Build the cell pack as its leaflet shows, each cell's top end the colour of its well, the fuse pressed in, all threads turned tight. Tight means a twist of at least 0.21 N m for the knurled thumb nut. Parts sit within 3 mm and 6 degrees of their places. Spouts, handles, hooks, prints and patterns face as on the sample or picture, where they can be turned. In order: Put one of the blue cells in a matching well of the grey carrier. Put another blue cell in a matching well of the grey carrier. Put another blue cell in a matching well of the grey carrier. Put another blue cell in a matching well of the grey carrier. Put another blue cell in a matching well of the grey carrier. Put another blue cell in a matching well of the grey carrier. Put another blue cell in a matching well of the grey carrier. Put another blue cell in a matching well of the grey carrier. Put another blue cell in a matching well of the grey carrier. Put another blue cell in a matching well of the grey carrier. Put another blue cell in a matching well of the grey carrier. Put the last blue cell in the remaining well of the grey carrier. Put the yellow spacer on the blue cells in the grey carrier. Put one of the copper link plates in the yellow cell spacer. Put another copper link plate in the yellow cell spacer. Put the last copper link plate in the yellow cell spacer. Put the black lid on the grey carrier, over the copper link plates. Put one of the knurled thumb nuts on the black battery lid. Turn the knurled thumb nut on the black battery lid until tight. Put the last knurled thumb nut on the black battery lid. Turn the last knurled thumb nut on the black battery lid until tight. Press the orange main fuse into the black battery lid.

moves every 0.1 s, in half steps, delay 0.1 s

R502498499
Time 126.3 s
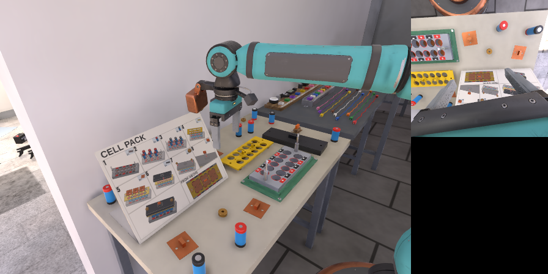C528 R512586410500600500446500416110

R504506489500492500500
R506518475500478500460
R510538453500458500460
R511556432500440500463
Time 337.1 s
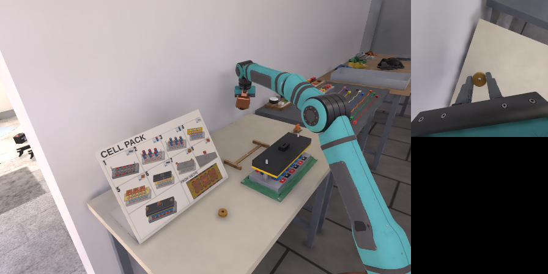C528 R550624575504598521599499483029

R500436369500510500500
R502452363500512500500
R500462360500512500500
R501474357498510501500
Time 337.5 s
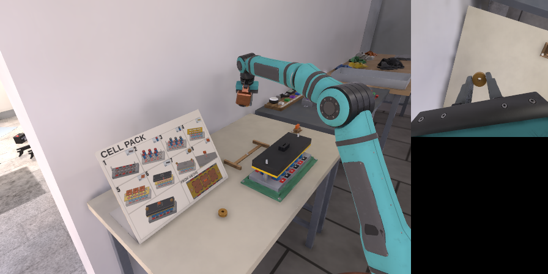C528 R549613551506598521597499476029

R501480357498510501500
R500486355498510501500
R500490355500512500500
R502494354500512500500
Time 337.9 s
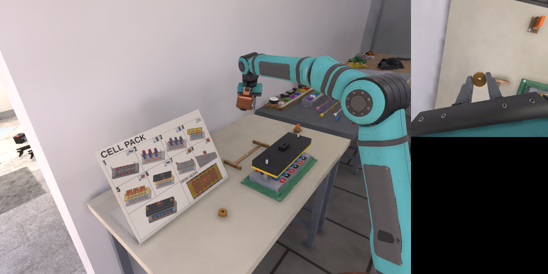C528 R549610527507598521595500470029

R502496354500510500500
R502496354498510501500
R500496355498510501500
R500498355498512501500
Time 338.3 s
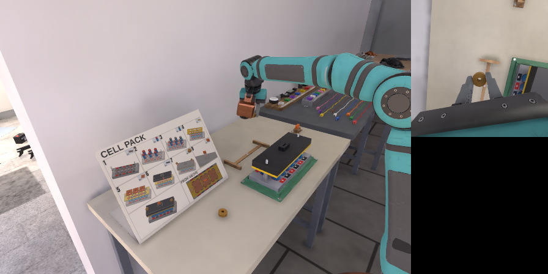C528 R549610502508597521593500464029

R503498356497512499500
R502498354497512499500
R503498356498510501500
R501500357500510500500
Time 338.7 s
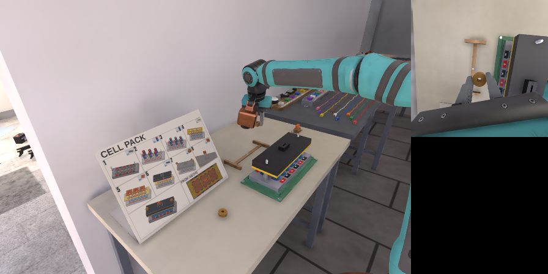C528 R549610478510598520591499458029

R503502356500510500500
R501504357500510500500
R501506357498512501500
R502510359498510501500
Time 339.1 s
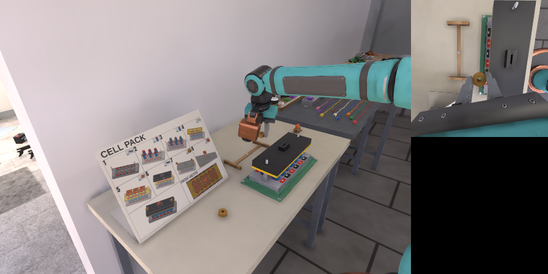C528 R549611454511597520588500452029

R502516368498510501500
R502522399498508501500
R501526435498506501500
R500520469
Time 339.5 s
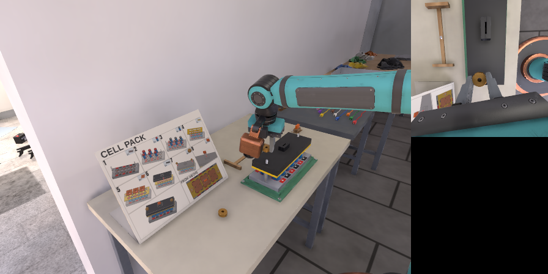C528 R549614433512597519585500447029

hold
hold
hold
hold
hold
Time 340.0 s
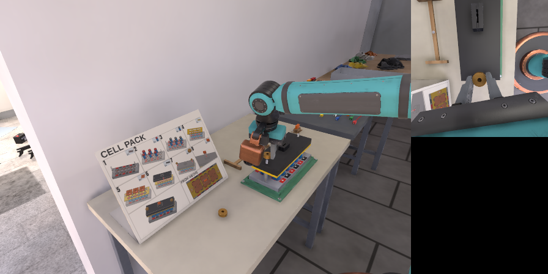C528 R549616430512598518585499447029

R502498499
R503498501
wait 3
R501504497
R501510497
R502516499
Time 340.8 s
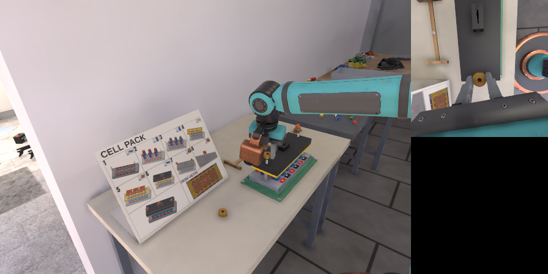C528 R549617431512598518585500447029

R502516499
R502514499
R502512499
hold
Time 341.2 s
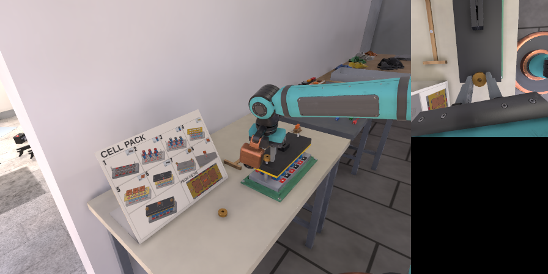C528 R549619431512598518585499447029

hold
hold
R502498499
hold
R502498499500500500515
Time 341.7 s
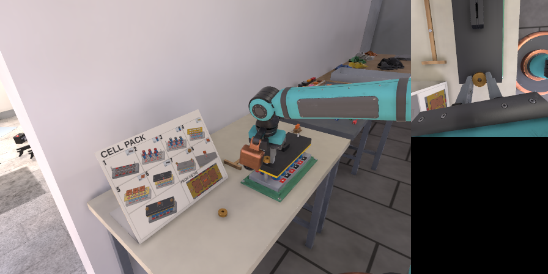C528 R549621431512598518585499447029

hold
hold
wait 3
R501494497
R499492498498490501500
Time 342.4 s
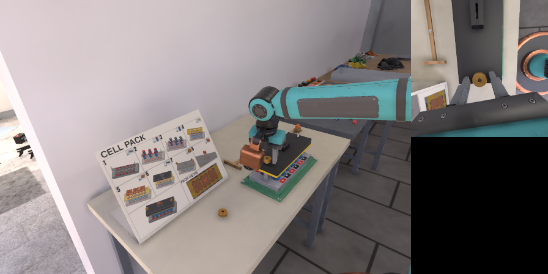C528 R549621431512598518585499447044

R499490498496476502500
R500492500493454504500
R500496500489438505500
R500500500487426504500
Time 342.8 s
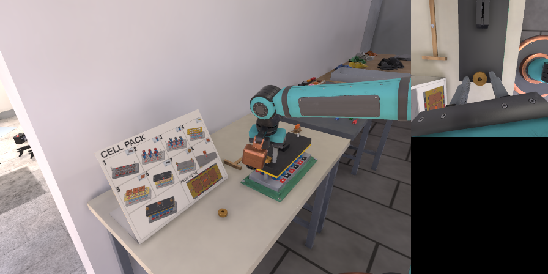C528 R549620431509598517590499457044

R499502498484422503500
R499502498485420501500
R501500497484420499500
R501500497486422498500
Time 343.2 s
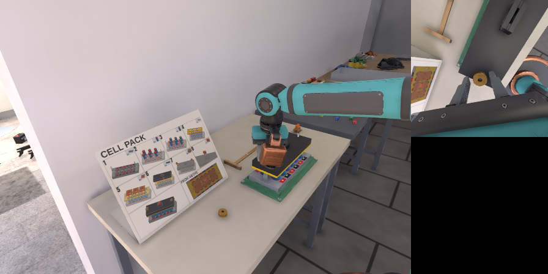C528 R549620431501599511600499500044

R503502496487428495500
R503504496491442495500
R504508498494460496460
R502506499497480499460
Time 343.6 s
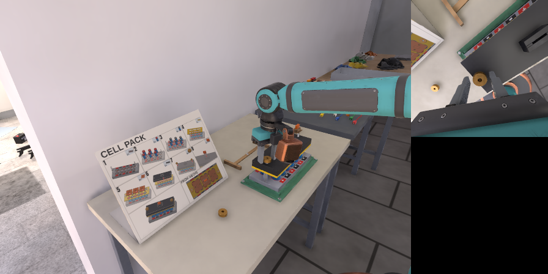C528 R549621430499600502591499542044

R502502499497492499462
hold
hold
hold
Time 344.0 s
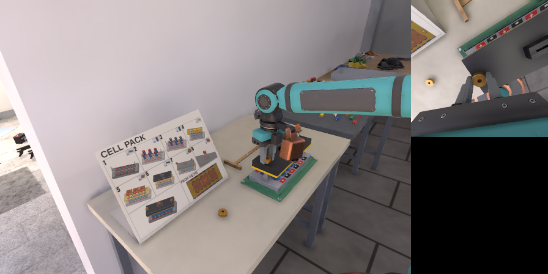C528 R549621430500600501586500551029

R502502499500546500500
R502502499500590500500
R502502499500628500500
R502500499500638500500
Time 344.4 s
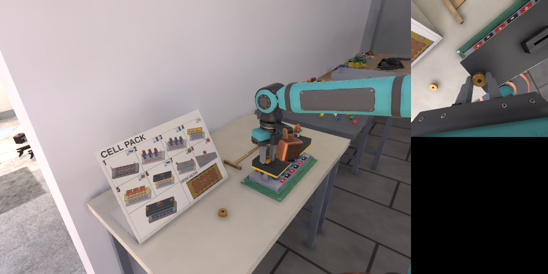C528 R549621430500600501597500524029

R502500499500642500500
R502500499500644500500
R502500499500644500500
R502500499500644500500
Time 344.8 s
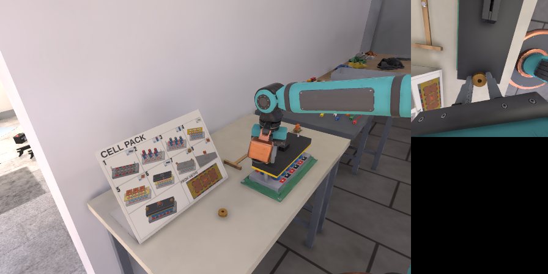C528 R549621430501600500583499444029

R502500499500644500500
R502500499500644500500
R501500497500642500500
R501500497500642500500
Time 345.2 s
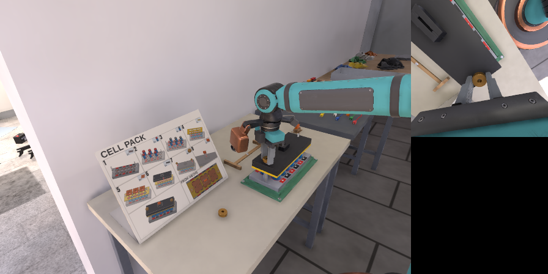C528 R549621430501600500514499401029

R501500497500642500500
R501500497500644500500
R502500499500642500500
R502500499500642500500
